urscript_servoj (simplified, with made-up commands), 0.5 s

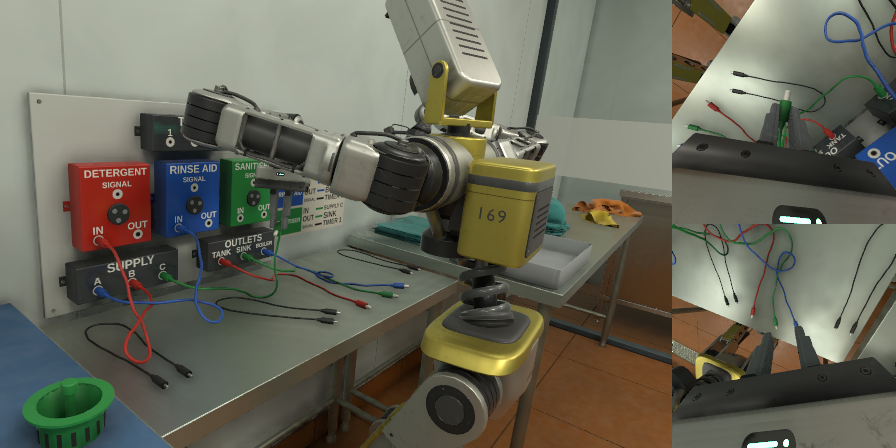R joints 57 99 -37 129 119 -85 11, 298 -307 279, 13 34 -93, 41 -87 -26, 30. L joints 103 24 -97 102 -76 96 14, 387 79 212, -8 15 -99, 90 44 -1, 14. Torso joints 379. Base. Camera -264 831 460, 54 -81 -24, -82 -57 8
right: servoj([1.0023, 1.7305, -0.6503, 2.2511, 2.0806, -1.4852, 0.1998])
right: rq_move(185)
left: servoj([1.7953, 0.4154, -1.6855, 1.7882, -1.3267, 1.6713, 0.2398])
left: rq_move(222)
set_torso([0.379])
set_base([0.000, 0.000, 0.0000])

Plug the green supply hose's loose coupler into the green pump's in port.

right: servoj([1.0018, 1.7319, -0.6513, 2.2515, 2.0807, -1.4840, 0.1985])
left: servoj([1.7375, 0.3147, -1.6343, 1.6347, -1.4894, 1.6283, -0.7172])
left: rq_move(255)
set_base([0.000, 0.000, -0.0004])
